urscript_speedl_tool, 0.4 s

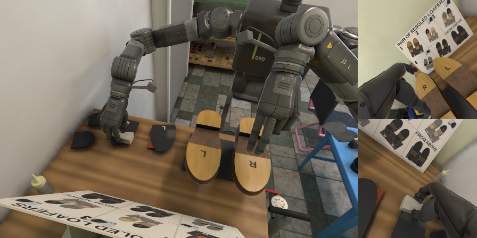R -176 543 466, 0 100 0, -34 -1 -94, 18, tips 13 28 125, 24 61 126, 7 60 125, -9 41 65, -21 39 58. L 197 347 328, 0 100 0, 36 0 93, 96, tips 15 12 123, 23 -106 124, 6 -106 125, -10 -40 66, -21 -39 60. Base. Camera 578, 3 70 71, 100 -4 0

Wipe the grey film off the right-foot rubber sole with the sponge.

speedl(in_tool([-0.057, -0.004, 0.000, 0.00, 0.00, 0.00]), a=5) # right
rq_move(248) # right
set_thumb([0.000, 0.000, 0.000]) # right
set_index([0.000, 0.000, 0.000]) # right
set_middle([0.000, 0.000, 0.000]) # right
set_ring([0.000, 0.000, 0.000]) # right
set_little([0.000, 0.000, 0.000]) # right
speedl(in_tool([0.000, 0.000, 0.000, 0.00, 0.00, 0.00]), a=5) # left
rq_move(0) # left
set_thumb([0.000, 0.000, 0.000]) # left
set_index([0.000, 0.000, 0.000]) # left
set_middle([0.000, 0.000, 0.000]) # left
set_ring([0.000, 0.000, 0.000]) # left
set_little([0.000, 0.000, 0.000]) # left
set_base([0.000, 0.000, 0.000])
